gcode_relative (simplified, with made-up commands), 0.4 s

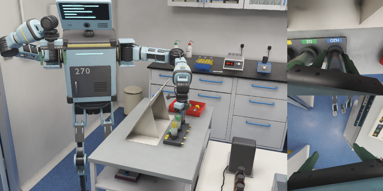R 389 -187 431, 0 0 -100, 0 100 0, 110. L 427 527 65, -1 0 -100, -72 69 1, 55. Base. Camera 1985 36 840, -92 15 -36, 16 99 1

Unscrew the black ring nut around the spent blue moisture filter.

T2 G91 G1 X0.0 Y0.0 Z0.0 A0.5 B-0.2 C47.3 S46.1
